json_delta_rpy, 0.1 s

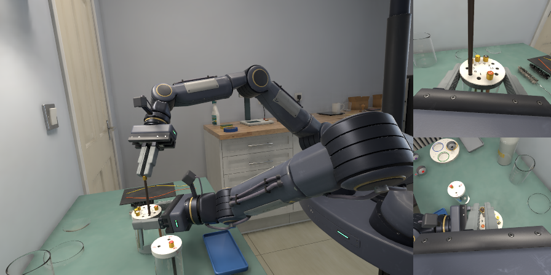R 683 0 212, 30 60 -74, 90 -44 0, 9. L 696 -21 87, 89 -42 -16, -42 -91 -1, 74. Camera 641 574 391, -19 -96 -19, -97 21 -8

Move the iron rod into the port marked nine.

{"right": {"position": {"x": 0.6, "y": 0.1, "z": -1.5}, "grip": 0.00}, "left": {"grip": 0.59}}
